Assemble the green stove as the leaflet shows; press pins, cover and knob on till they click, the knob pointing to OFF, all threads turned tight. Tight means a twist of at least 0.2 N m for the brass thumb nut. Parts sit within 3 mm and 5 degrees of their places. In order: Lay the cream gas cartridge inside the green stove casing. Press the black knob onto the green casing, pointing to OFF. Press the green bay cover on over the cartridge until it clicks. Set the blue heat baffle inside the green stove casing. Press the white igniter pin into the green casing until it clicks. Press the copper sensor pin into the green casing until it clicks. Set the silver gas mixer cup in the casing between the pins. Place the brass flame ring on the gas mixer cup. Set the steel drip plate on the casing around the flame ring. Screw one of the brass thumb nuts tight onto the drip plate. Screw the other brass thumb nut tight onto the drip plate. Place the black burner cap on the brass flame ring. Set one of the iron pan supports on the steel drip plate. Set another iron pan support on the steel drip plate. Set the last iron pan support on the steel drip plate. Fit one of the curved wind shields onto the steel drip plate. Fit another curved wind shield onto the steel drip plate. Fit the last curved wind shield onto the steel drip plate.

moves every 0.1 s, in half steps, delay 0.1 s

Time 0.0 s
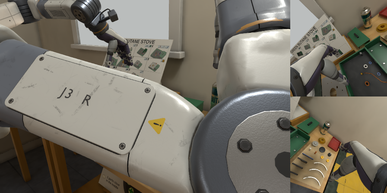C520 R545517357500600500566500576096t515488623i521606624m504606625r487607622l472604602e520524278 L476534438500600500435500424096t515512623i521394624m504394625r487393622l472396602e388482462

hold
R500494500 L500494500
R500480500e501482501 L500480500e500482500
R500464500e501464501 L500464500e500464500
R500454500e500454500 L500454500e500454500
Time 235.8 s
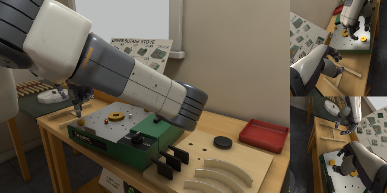C520 R441569413499600500480500598021t515521624i515572625m507543574r490540566l479539560e520542355 L419565444500600500401500490024t515472624i524433625m506433625r490460566l478461560e318498446

L401502512499460501500
L427500509500470503500
L460500506501484501500
hold
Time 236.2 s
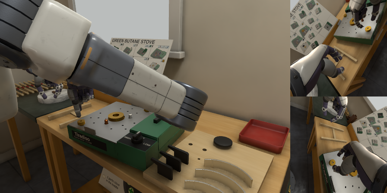C520 R441569413499600500480500598021t515521624i515572625m507543574r490540566l479539560e520543355 L401565446500600499406500465024t515472624i524433625m506433625r490460566l478461560e299499433

hold
hold
hold
hold
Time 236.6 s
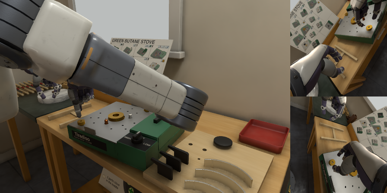C520 R441569413500600500480500598021t515521624i515572625m507543574r490540566l479539560e520543355 L401565446500600499406500465024t515472624i524433625m506433625r490460566l478461560e297499432

R499500499
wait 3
Rt500499500i500502501m499500501
Rt500492502i501510502m499501512
Rt500480502i504521502m498511532
Rt500472499i504527499m499540547
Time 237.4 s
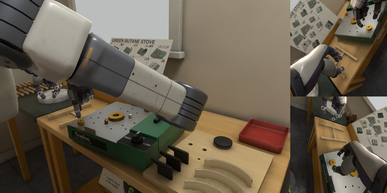C520 R441569413500600500480500598035t514513626i516582627m506544587r490540566l479539560e520543355 L401565446500600499406500465024t515472624i524433625m506433625r490460566l478461560e297499432

Rt501475497i506522497m500559538
Ri505514497m502547519
Ri504506498m502528502
Rt500497499m501511499
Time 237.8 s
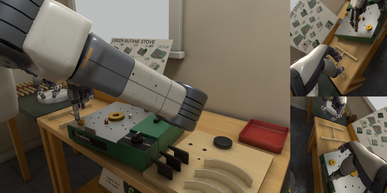C520 R441569413500600500480500598096t515489623i522605625m506598626r490540566l479539560e520543355 L401565446500600499406500465024t515472624i524433625m506433625r490460566l478461560e297499432

Rm500506500
Rt500502501i500499501m500498501
R520498497500498500500t500517501i500484501m500487500
R554498491500496500500m500488500
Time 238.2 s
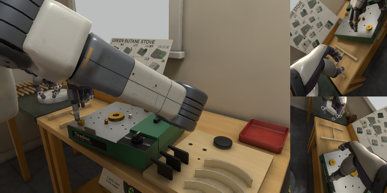C520 R441569413499600500480500598096t515489623i523605624m506604626r490540566l479539560e520543355 L401565446500600499406500465024t515472624i524433625m506433625r490460566l478461560e297499432

R589500484500496500500t500512500i500487500m500489499
R614500478500494500500t500505500i500496500m500495500
R624500476500492500500t500503499i500499500m500499500
R630500476500492500500t500514497i500493500m500496500r500500499l500500499
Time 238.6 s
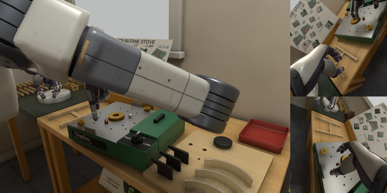C520 R459569410500600500476500597070t515505626i523589625m506591625r490540566l479539560e530536340 L401565446500600499406500465024t515472624i524433625m506433625r490460566l478461560e297499432

R631500478500492500500t500500499i500499500m500498500r499500500l500501500
R631500478500494500500t500511499i500494500m500491499r500500499l500500499
R633500476500494500500t500493500i500503500m500500501r500500501l500500501
R630500476500492500500m500501500
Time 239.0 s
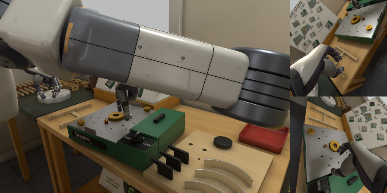C520 R485569406500600500471500596057t515513624i523584625m506585625r490540566l479539559e538520316 L401565446500600499406500465024t515472624i524433625m506433625r490460566l478461560e297499432

R631500478500492500500t500492500
R631500478500492500500
R630502476500492500500r500500499
R630500476500492500500
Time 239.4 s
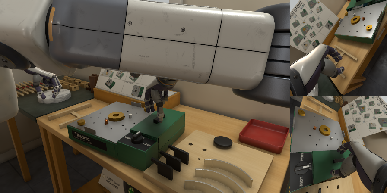C520 R511569401499600500466500594067t515506624i523588625m506588625r490540567l479539560e538508301 L401565446500600499406500465024t515472624i524433625m506433625r490460566l478461560e297499432

R629500478500492500500
R629500478499492499500
R629502478499492499500
R627504476500492500500
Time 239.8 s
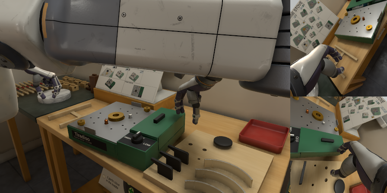C520 R536569397499600500462500592068t515505624i523588625m506588625r490540566l479539560e537504297 L401565446500600499406500465024t515472624i524433625m506433625r490460566l478461560e297499432

R620516478500492500500e506510523
R606528481e506516528
R579544488500496497500
R544558493
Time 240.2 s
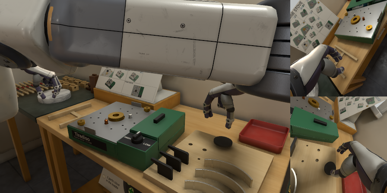C520 R559572393499600500458500591068t515505624i523588625m506588625r490540566l479539560e538506301 L401565446500600499406500465024t515472624i524433625m506433625r490460566l478461560e297499432

R514550497
R501526499
hold
R500500500
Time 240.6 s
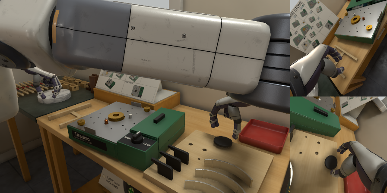C520 R562580393500600500457500590068t515505624i523588625m506588625r490540566l479539560e538510304 L401565446500600499406500465024t515472624i524433625m506433625r490460566l478461560e297499432

hold
R500506500 L500500500
R497524500500498500500
R496544499
R497552500
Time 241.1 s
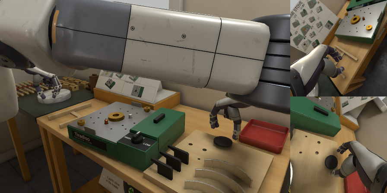C520 R562583393500600500457500590068t515505624i523588625m506588625r490540566l479539560e538512305 L401565446500600499406500465024t515472624i524433625m506433625r490460566l478461560e297499432

R500544500
R500526500
hold
hold
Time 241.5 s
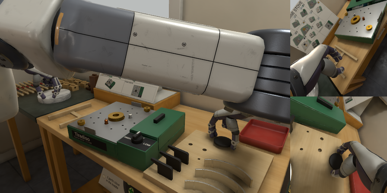C520 R562590393500600500456500590068t515505624i523588625m506588625r490540566l479539560e538515306 L401565446500600499406500465024t515472624i524433625m506433625r490460566l478461560e297499432

Rt500502500i500499500m500499500
Rt500506500i500495500m500495500
hold
Rt500505500i500495500m500495500
Rt500505500i500495500m500495500
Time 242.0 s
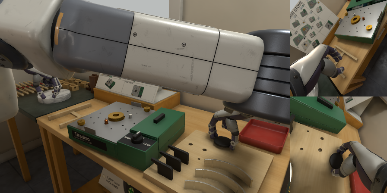C520 R562590393500600500456500590060t515510624i523584625m506585625r490540566l479539560e538515306 L401565446500600499406500465024t515472624i524433625m506433625r490460566l478461560e297499432

Ri500495500m500495500
Rt500499500i500495500m500495500
Rt500503500i500499500m500499500l500500499
Rt500511499i500497499m500497499r500501498l500500498
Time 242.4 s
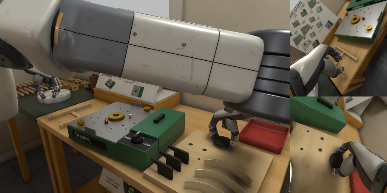C520 R562590393500600500456500590054t515511624i524580625m506580625r490540566l479539560e538515306 L401565446500600499406500465024t515472624i524433625m506433625r490460566l478461560e297499432

Rt501519498i500495499m500495499r500500497l501500497
Rt501519498i499492500m500493499r500500497
Rt501518497i499490499m500491498r500500497l501501497
Ri499489499m500490498r500500497
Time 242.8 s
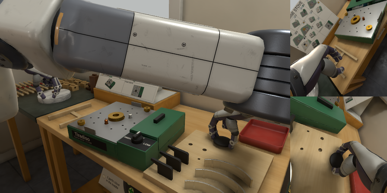C520 R562590392500600500456500590052t515514624i524581625m506581625r490540563l479539557e538515306 L401565446500600499406500465024t515472624i524433625m506433625r490460566l478461560e297499432

R500484500t501517498r500500497l501500498
R500456500t502518498i499490499r500500497l500500498
R499420501
R492394503i499491499m500492498r500501497l500500498
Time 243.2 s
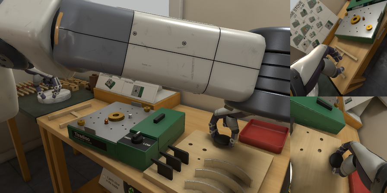C520 R562585392500600500456500590051t515513624i524579625m506580625r490540560l479540554e538512304 L401565446500600499406500465024t515472624i524433625m506433625r490460566l478461560e297499432

R465398513
R428420527l500501498
R394454542
R377480548r499501499
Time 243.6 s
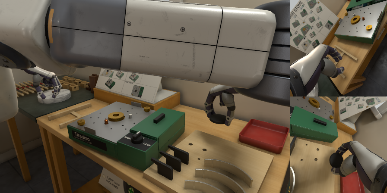C520 R555569395500600500456500590051t515513624i524579625m506580625r490541557l479540553e538507301 L401565446500600499406500465024t515472624i524433625m506433625r490460566l478461560e297499432

R370496549
R369500551r500501499l500501499e504514527
R370500549e506516537
R369500551
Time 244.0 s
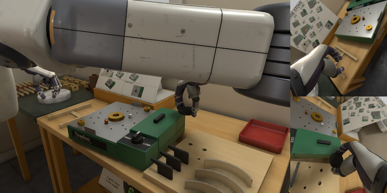C520 R531566404500600499456501590051t515513624i524579625m506580625r490542556l478541552e538508303 L401565446500600499406500465024t515472624i524433625m506433625r490460566l478461560e297499432

R370500549r499501499
R370498549
R369500551
R369500551
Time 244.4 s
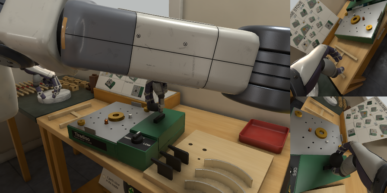C520 R505566413500600500456500590051t515513624i524580625m506580625r490543556l478542551e539514314 L401565446500600499406500465024t515472624i524433625m506433625r490460566l478461560e297499432

R372502551
R376506549e478544602
R398522538e477538584
R438540523
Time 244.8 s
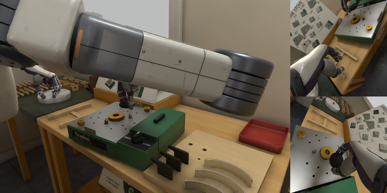C520 R480567423500600500456500590051t515513624i524580625m506580625r489543555l478542551e536523333 L401565446500600499406500465024t515472624i524433625m506433625r490460566l478461560e297499432

R472542509
hold
hold
hold
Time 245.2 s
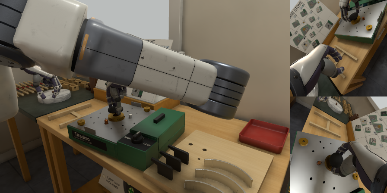C520 R471574426500600499456501590051t515513624i524580625m506580625r489543555l478542551e533528340 L401565446500600499406500465024t515472624i524433625m506433625r490460566l478461560e297499432

hold
R500500500
R501502499499500501500
R501504499500500503500
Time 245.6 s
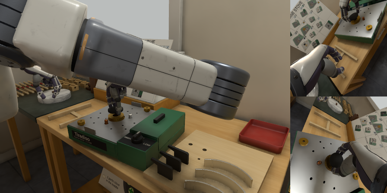C520 R471574426500600500456500590051t515513624i524580625m506580625r489543555l478542551e533528339 L401565446500600499406500465024t515472624i524433625m506433625r490460566l478461560e297499432

R500506497500500503500
R500506497500500503500
R500508497
R501510499499500501500
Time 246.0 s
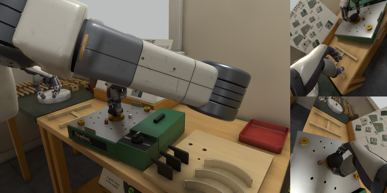C520 R471575425498600499456500590051t515513624i524580625m506580625r489543555l478542551e533529339 L401565446500600499406500465024t515472624i524433625m506433625r490460566l478461560e297499432

R501512499
R500512500
R500512500
R500510500
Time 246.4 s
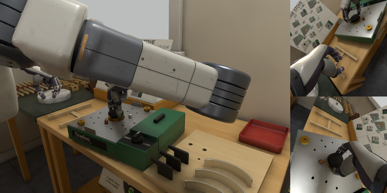C520 R472577425498600499456500590051t515513624i524579625m506580625r489543555l478542551e533529338 L401565446500600499406500465024t515472624i524433625m506433625r490460566l478461560e297499432

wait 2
Rt501513498i499493499m500494499
R500500500t500504500i500498500m500498500
Rt500499500i500501500m500501500
R500494500t500497500i500504500m500504500
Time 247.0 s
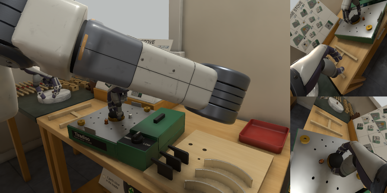C520 R471578425498600499456500590053t515512624i524580625m506580625r489543555l478542551e533530338 L401565446500600499406500465024t515472624i524433625m506433625r490460566l478461560e297499432

R500480500t500495500i500506500m500506500r500500501
R500464500t500494500i500506500m500506500r500499502l500499501
R500456500t500497500i500503500m500503500r500498506l501498505
R500458500r500499504l500499504
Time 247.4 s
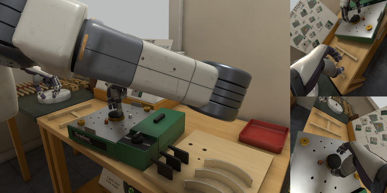C520 R471572425498600499456500590065t515507624i524586625m506586625r490541558l478541552e534528338 L401565446500600499406500465024t515472624i524433625m506433625r490460566l478461560e297499432

R500472500r500499507l501499506
R500488500
Rr500499505l501499504
Rr500500502
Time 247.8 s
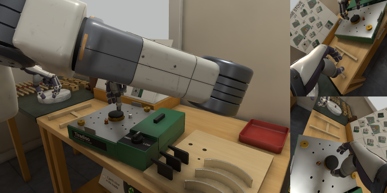C520 R471569425498600499456500590064t515507624i524586625m506586625r490540564l478539558e534527339 L401565446500600499406500465024t515472624i524433625m506433625r490460566l478461560e297499432

hold
R506494489500490500500t500512500i500488500m500488500
R517482469500474500500
R535478442501452499500t500511500i500488500m500488500
R547486418501432499500t500510500i500487500m500488500
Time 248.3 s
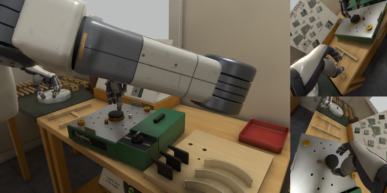C520 R474567421498600499446500584044t515517625i524576626m506576625r490540566l479539559e536523333 L400565447500600499406500465024t515472624i524433625m506433625r490460566l478461560e297499432

R554496402500418500500t500509500m500489500
R559500395500412503500t500510500i500494500m500495500
R561500392500408503500t500504500i499497500m500497500
R563500391501408501500
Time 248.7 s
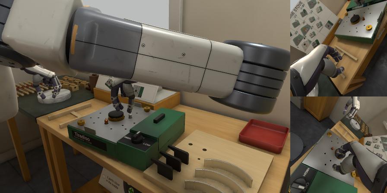C520 R483565405499600499414500552025t515526625i524565626m506566625r490540566l479539559e539517322 L401565446500600499406500465024t515472624i524433625m506433625r490460566l478461560e297499432

R561500389500408500500t500503499i499496499m500496499
R561502389499408501500t500502500i500499500m500499500
R563502391497408500500
R563502391497408500500i501502500
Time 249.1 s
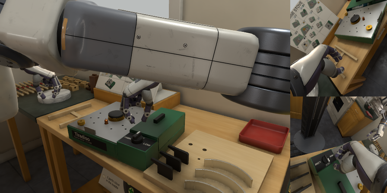C520 R495565384499600500400499492019t515529624i523563625m506563625r490540566l479539559e539513312 L401565446500600499406500465024t515472624i524433625m506433625r490460566l478461560e297499432

R560508393497410500500
R556526401497418500500
R543544422497436500500
R527558456497462500500
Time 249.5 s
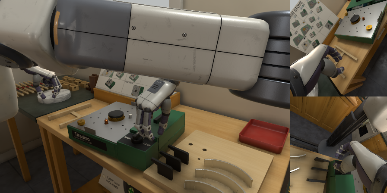C520 R507567364498600500421499438020t515529625i524564625m506564625r490540566l479539559e539509305 L401565446500600499406500465024t515472624i524433625m506433625r490460566l478461560e297499432

R511554483
R503532497499496499500
hold
hold
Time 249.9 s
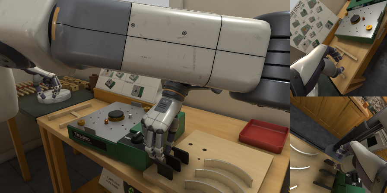C520 R511576358498600498433498426020t515529625i524565625m506564625r490540566l479539559e538510304 L401565446500600499406500465024t515472624i524433625m506433625r490460566l478461560e297499432

hold
R500522500
R499544501499498501500e500514514
R499556501e500518517
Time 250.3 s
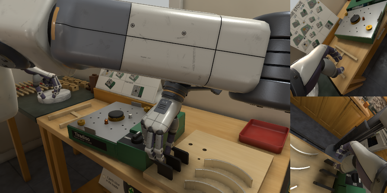C520 R510577358499600499433498426020t515529625i524565625m506564625r490540566l479539559e538511304 L401565446500600499406500465024t515472624i524433625m506433625r490460566l478461560e297499432

R501546501e500512514
R501530499
hold
hold
